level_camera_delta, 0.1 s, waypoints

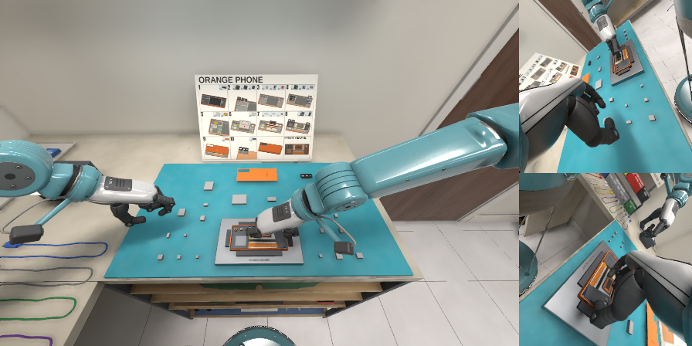R 33 429 197, 1 99 11, -100 2 -1, 35, tips 15 13 110, 15 81 112, 6 43 74. L -246 371 214, 0 100 0, -90 0 -43, 14, tips 17 -27 106, 18 -67 108, 6 -43 74. Base. Head 0 46. Camera 466, 0 72 70, 100 0 0

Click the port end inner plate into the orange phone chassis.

R504499502499500500501t500501500i500500500m500500499 L500500500500500500501t500500500m500500501 B500500500
